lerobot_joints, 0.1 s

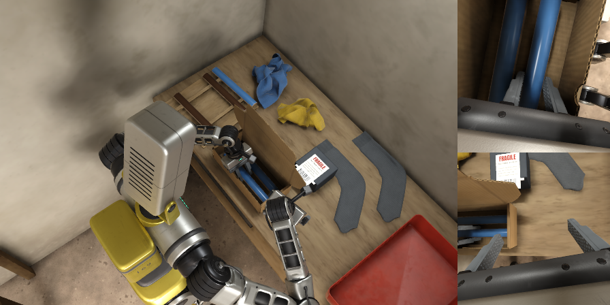R joints 45 45 -41 135 -131 103 52, 413 -168 200, 49 9 -87, 18 -98 -1, 110. L joints 30 29 -45 102 -125 83 -44, 418 72 21, 8 -40 -91, -100 0 -8, 33. Torso joints 432. Base. Camera -59 -423 1493, 29 36 -88, 80 -60 1
{"right_j1.pos": 45.2, "right_j2.pos": 44.5, "right_j3.pos": -41.2, "right_j4.pos": 134.5, "right_j5.pos": -131.1, "right_j6.pos": 103.4, "right_j7.pos": 52.4, "right_grip.pos": 100, "left_j1.pos": 30.1, "left_j2.pos": 28.6, "left_j3.pos": -44.8, "left_j4.pos": 102.2, "left_j5.pos": -125.5, "left_j6.pos": 82.5, "left_j7.pos": -44.1, "left_grip.pos": 30, "t1.pos": 432.5, "forward.pos": 0.0, "left.pos": 0.0, "turn_left.pos": 0.0}

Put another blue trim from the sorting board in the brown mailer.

{"right_j1.pos": 45.2, "right_j2.pos": 44.5, "right_j3.pos": -41.2, "right_j4.pos": 134.5, "right_j5.pos": -131.1, "right_j6.pos": 103.4, "right_j7.pos": 52.4, "right_grip.pos": 100, "left_j1.pos": 30.1, "left_j2.pos": 28.6, "left_j3.pos": -44.8, "left_j4.pos": 102.2, "left_j5.pos": -125.4, "left_j6.pos": 82.4, "left_j7.pos": -44.3, "left_grip.pos": 42, "t1.pos": 432.4, "forward.pos": 0.0, "left.pos": 0.0, "turn_left.pos": 0.0}
